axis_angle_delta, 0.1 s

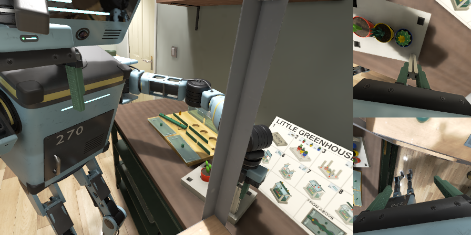R 367 -228 467, 0 0 -100, 0 -100 0, 110. L 632 158 119, 0 0 -100, 97 -25 0, 19. Base. Camera 657 -350 600, -43 79 -44, 86 50 7

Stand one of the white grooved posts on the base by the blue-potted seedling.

right position: 0.0 0.0 0.0
left rotation: 0.94 -0.34 0.05 0.1; gripper: 3.0
base: 0.0 0.0 0.0
